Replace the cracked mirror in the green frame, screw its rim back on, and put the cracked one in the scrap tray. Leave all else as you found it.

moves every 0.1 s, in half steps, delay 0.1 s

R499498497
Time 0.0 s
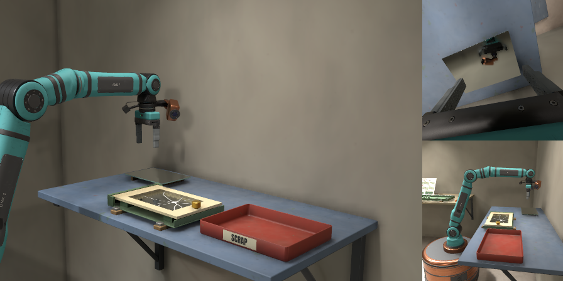C510 R444591735500600500437500578110

B495500500
B482500500
B466500500
B457500500
B461500500
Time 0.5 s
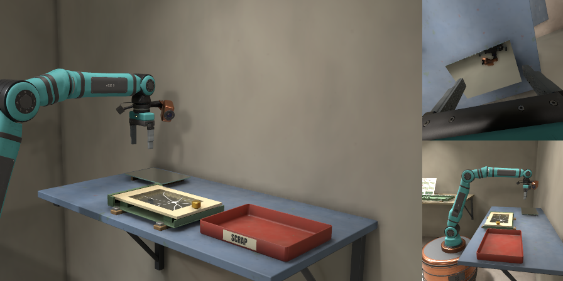C510 R435590727500600500437500578110

R503500499 B475500500
hold
hold
hold
hold
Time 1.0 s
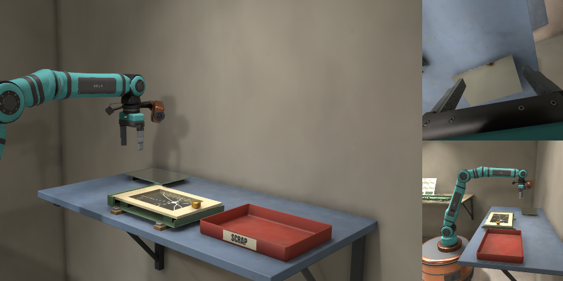C510 R430591724500600500437500578110

hold
hold
hold
R509498480500506500460
R520498458500512500460
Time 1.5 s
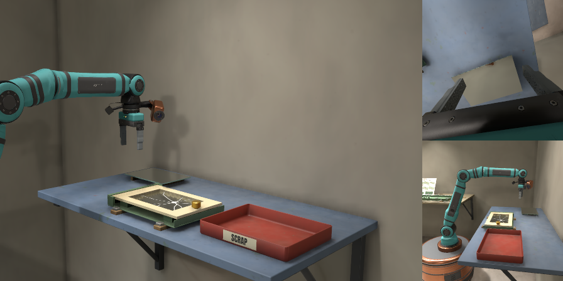C510 R430591724500600500438500578100

R536498426499522502460
R548498403499530502467
R559498386499536502500
R563500377497538501500
R565500373498540499500
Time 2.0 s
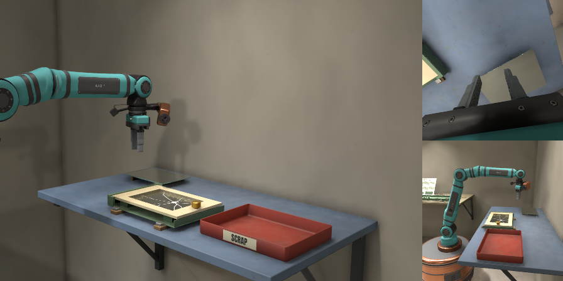C510 R440591704499600499455500589045

R566500372498542499500
R566500372498542499500
R568500373498542499500
R567502374498542499500
R565500373498544499500
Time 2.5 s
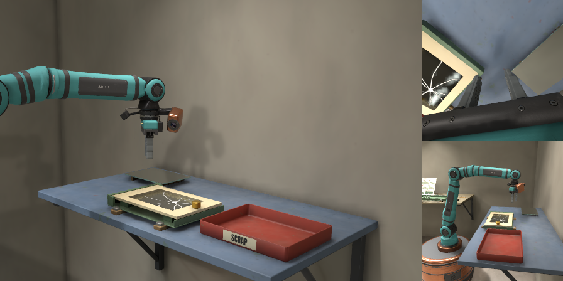C510 R456592675498600499487500599045

R565502373498544499500
R565502373498544499500
R567500374498544499500
R565500373498544499500
R567500374499544497500
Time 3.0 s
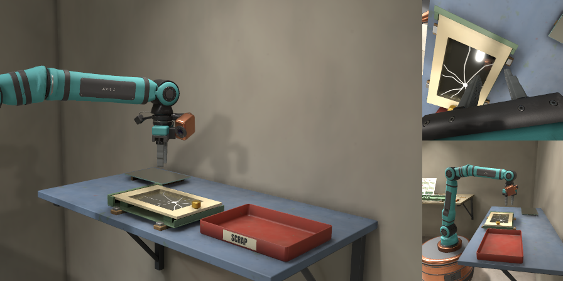C510 R469593649498600500520501598045

R567502374499544497500
R567500374499544497500
R567500374499544497500
R562500381499542497500
R556500392499538497500
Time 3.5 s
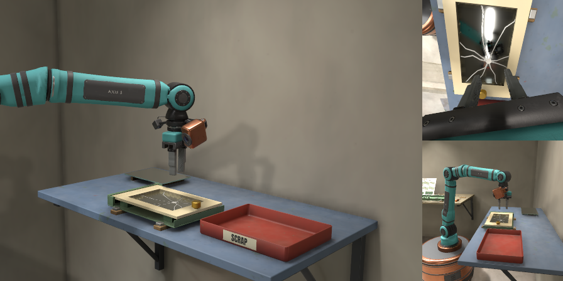C510 R482593625499600501547500588045

R542500416498528499500
R529500443498520499500
R514498469
hold
hold
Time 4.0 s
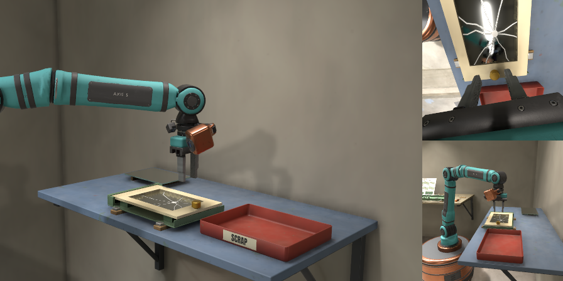C510 R488594613500600500559500581045

hold
hold
hold
R496496502
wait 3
R496496500
hold
hold
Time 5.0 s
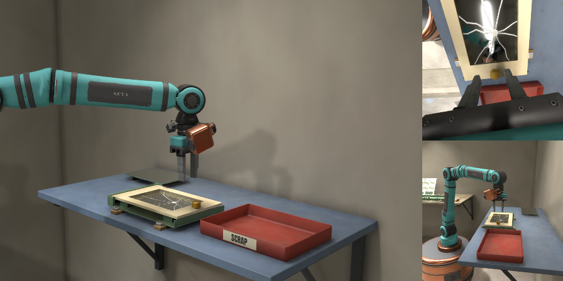C510 R488593613500600500559500581045

R505510496
R514526487
R527552478
R532566473
R527570474
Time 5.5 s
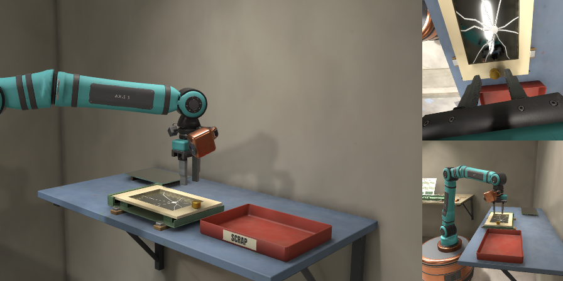C510 R491599611500600500559500581045

R517564482
R507552492
R502540497
R498522499
hold
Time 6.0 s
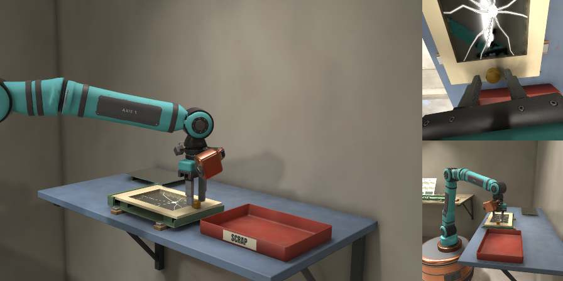C510 R495611608500600500559500581045

hold
R497498501
hold
hold
R497498501500498500460
R497496501500498500460
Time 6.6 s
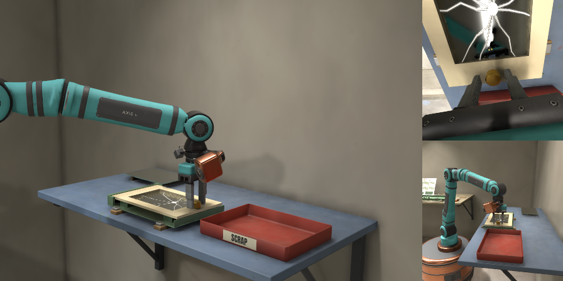C510 R495612608500600500559500581027

R497496501500500500466
hold
R497496498500478500500
R497496498500436500500
R497496498500398500500
R497496498500378500500
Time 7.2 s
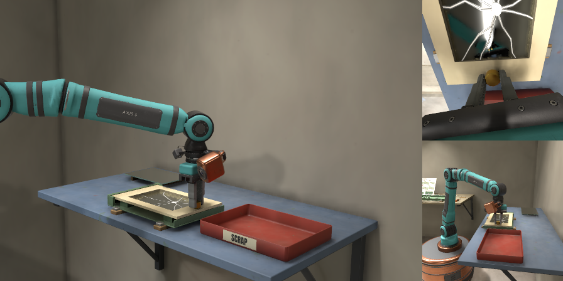C510 R495612608500600500542500591027

R497496498500372500500
R497496498500370500500
R497496498500368500500
R497496498500368500500
R497496498500368500500
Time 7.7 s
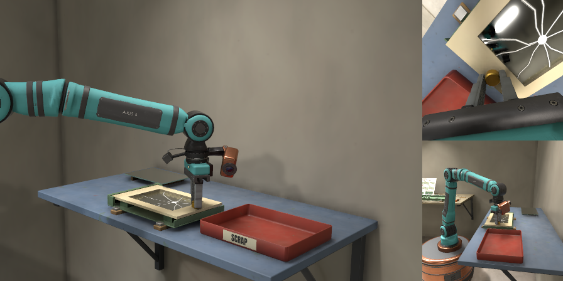C510 R495612608500600500444500583027

R497496498500370500500
R497496498500370500500
R497496498500370500500
R497498498500368500500
R497498498500368500500
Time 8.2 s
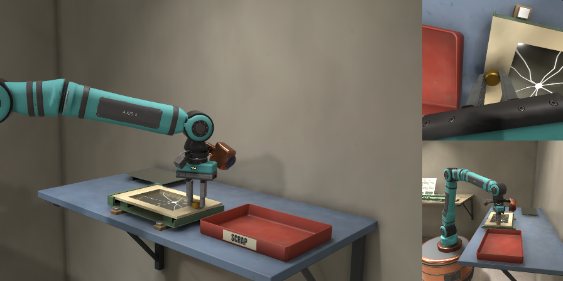C510 R495612608500600500400500504027

R497498498500368500500
R497498498500370500500
R497498498500370500500
R497498498500368500500
R497498498500368500500
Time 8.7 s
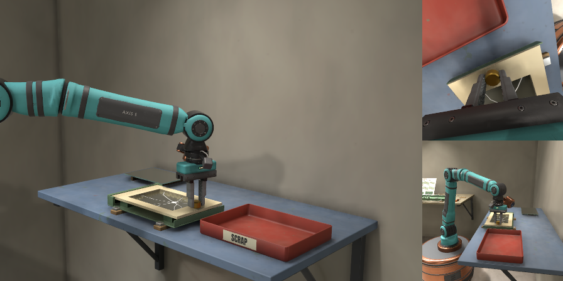C510 R495612608500600500431500427027

R497498498500368500500
R497498498500392500500
R497498498500432500500
hold
hold
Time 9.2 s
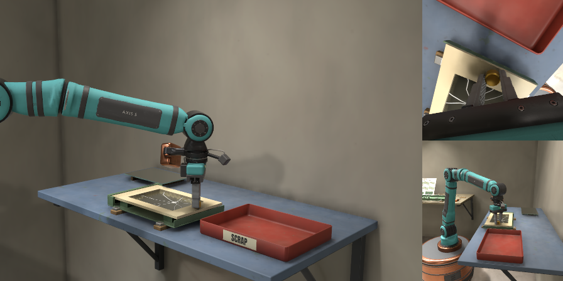C510 R495612608500600500500500400027

hold
hold
R497496501
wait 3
R497498498500546500510
R497498498500592500500
R497498498500630500500
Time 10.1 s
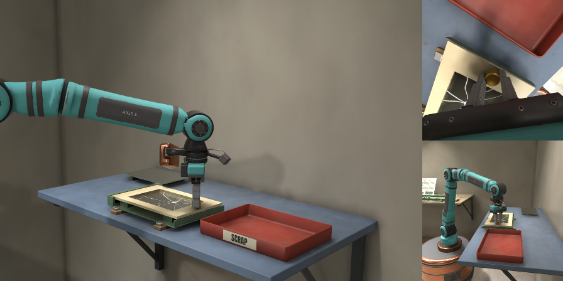C510 R495612608500600500481500402037

R497498501500642500500
R497496501500644500500
R497496501500644500500
R497496501501644498500
R497498501501644498500
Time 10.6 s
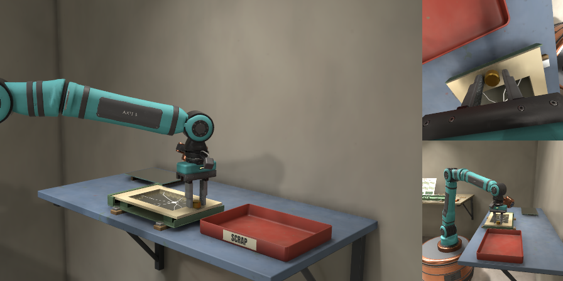C510 R495612608499600500406499466037

R497498501501644498500
R498498499500644500500
R498496499500644500500
R498496499500644500500
R497496501498644499500
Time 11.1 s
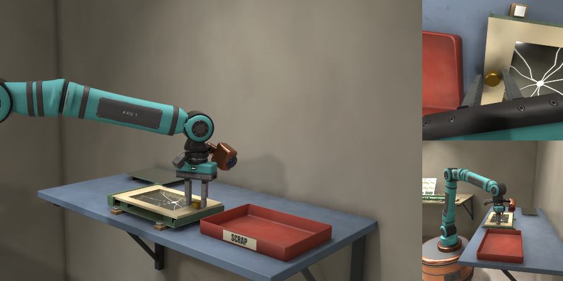C510 R495612608499600501417499556037

R497496501498644499500
R497498501498644499500
R497498501500642500500
R497498501500642500500
R497496501500644500500
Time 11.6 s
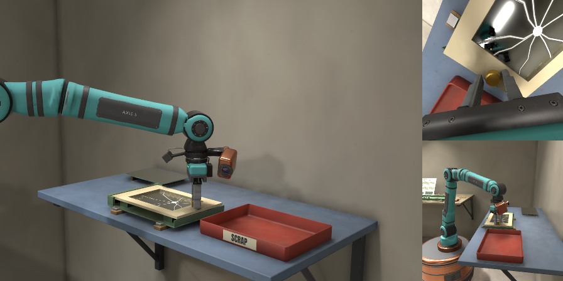C510 R495612608500600500507500600037

R497496501498644499500
R497496501500644500500
R497498501499644502500
R498498499499644502500
R498498499499644502500
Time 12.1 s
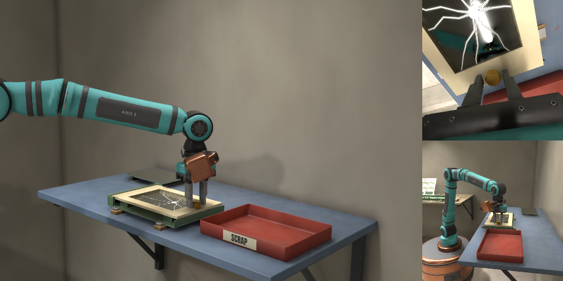C510 R495612608500600500590500544037

R497496501500644500500
R497496501500644500500
R497496501500644500500
R497498501500644500500
R497498501500636500500
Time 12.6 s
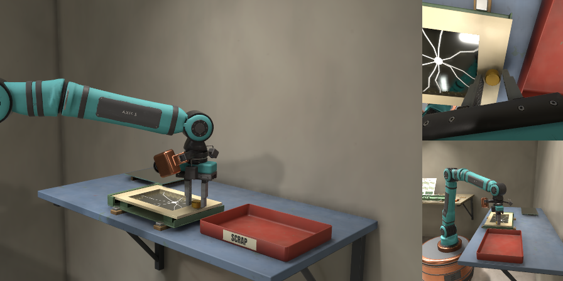C510 R495612608500600500576500435037

R496498500500596500500
R497496501500552500500
hold
R498496499
hold
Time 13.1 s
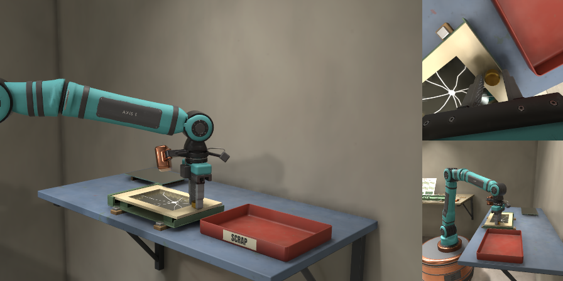C510 R495612608500600499542499409037

hold
R497498501
R497498501500492500463
R497498501500454500500
R497496501500408500500
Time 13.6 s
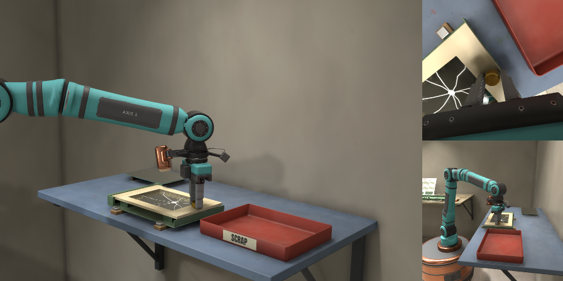C510 R495612608500600500554500416027

R498496499500374500500
R498496499500360500500
R497496501500356500500
R497498501500356500500
R497498501500356500500
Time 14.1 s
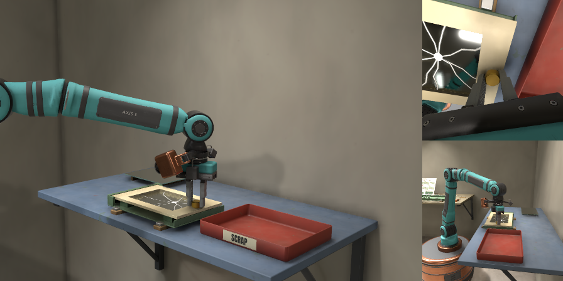C510 R495612608500600500600500501027

R496498500500356500500
R496498500500356500500
R496498500500356500500
R496498500500356500500
R496498500500356500500
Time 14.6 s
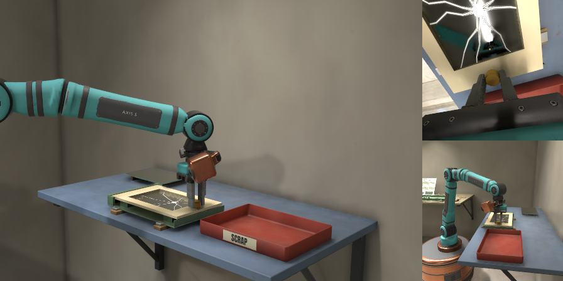C510 R495612608500600500558500581027

R496498500500356500500
R496498500500356500500
R496498500500356500500
R496498500500356500500
R496498500500356500500
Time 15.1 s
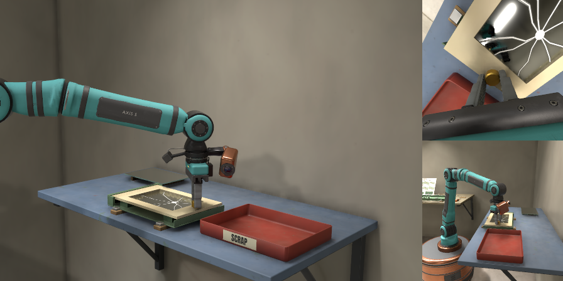C510 R495612608500600500459500591027

R497498498500356500500
R497498498500356500500
R497498498500356500500
R497498498500356500500
R497498498500356500500
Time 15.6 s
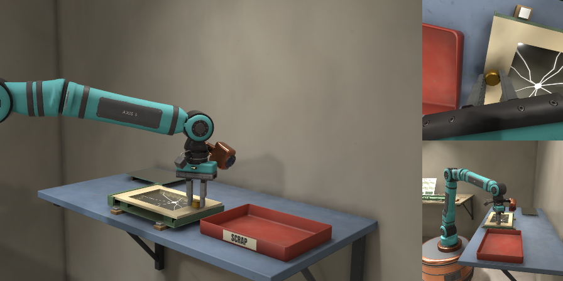C510 R495612609500600500400500510027

R497498498500358500500
R497498498500358500500
R497498498500356500500
R497498498500356500500
R497498498500356500500
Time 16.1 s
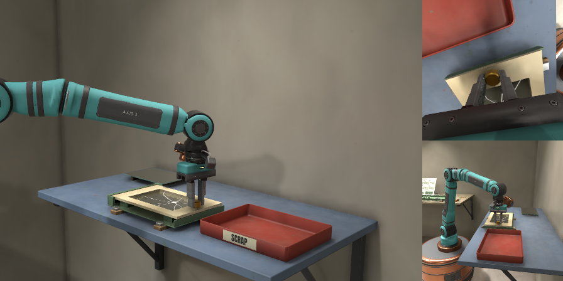C510 R495612608500600500450500413027

R497498498500364500500
R497498498500402500500
hold
hold
R498498499500496500500
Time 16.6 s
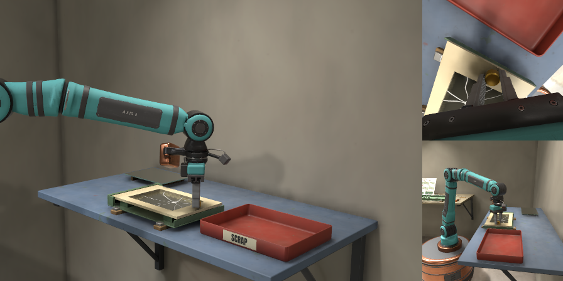C510 R495612608500600500501500400027

hold
hold
hold
R498498499500544500510
R498498499500588500500
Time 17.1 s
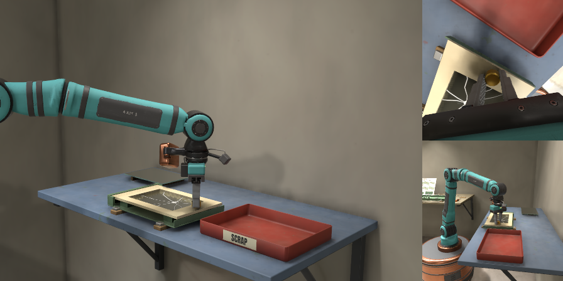C510 R495612608500600500498500400031

R498498499500624500500
R497498501500634500500
R496498500501636498500
R496498500501634498500
R496496500501634498500
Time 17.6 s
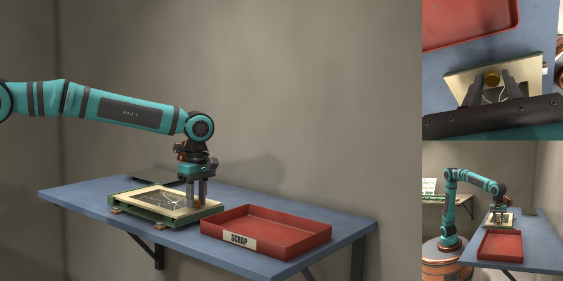C510 R495612608500600500419500442037

R497496501500634500500
R497496501500634500500
R498498499500634500500
R498498499498634499500
R497496501498634499500
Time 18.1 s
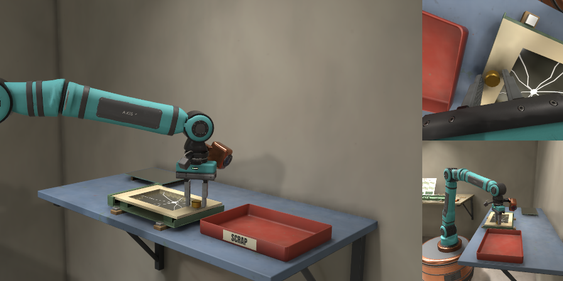C510 R495612608500600501406499535037

R497496501498634499500
R497496501500634500500
R497498501500634500500
R497498501500634500500
R497498501498634499500
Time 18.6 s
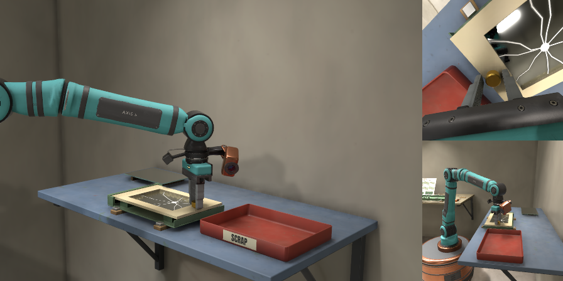C510 R495612608500600501476499597037

R497496501498634499500
R497496501498634499500
R497496501500634500500
R498498499500634500500
R498498499500634500500
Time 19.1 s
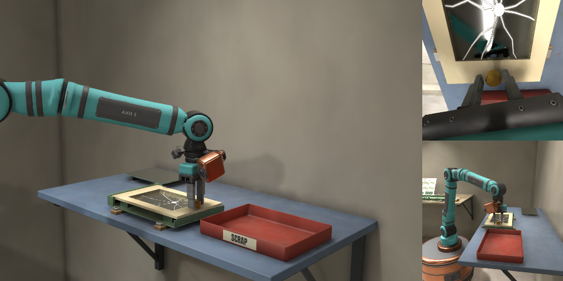C510 R494612608500600500567500574037

R498498499500634500500
R497496501500634500500
R497496501500636500500
R497496501499636502500
R497498501499634502500
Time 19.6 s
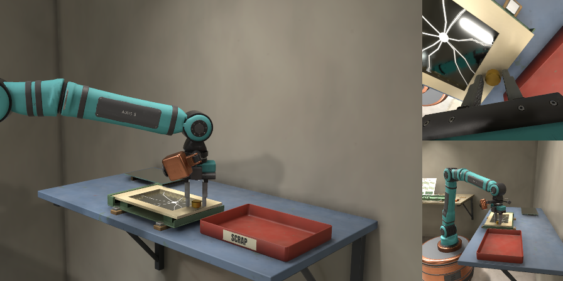C510 R494612608501600500599499485037

R497498501502634501500
R497498501500634500500
R497496501500628500500
R497496501500590500500
R497498501500548500500
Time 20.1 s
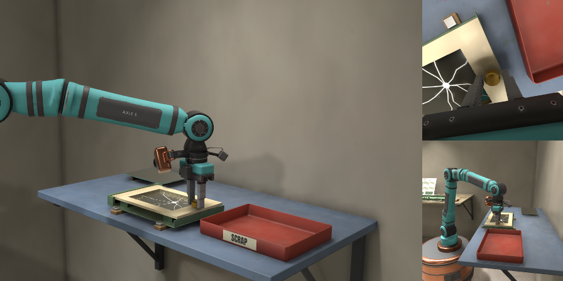C510 R495612608500600499548500412037

hold
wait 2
R498496499
hold
hold
R498496499
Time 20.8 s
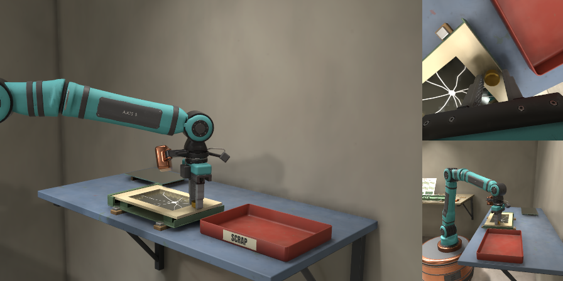C510 R495612608500600499542500409037

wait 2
R498496499500454500463
R498496499500408500500
R498496499500370500500
R498496496501358498500
R497496498500356500500
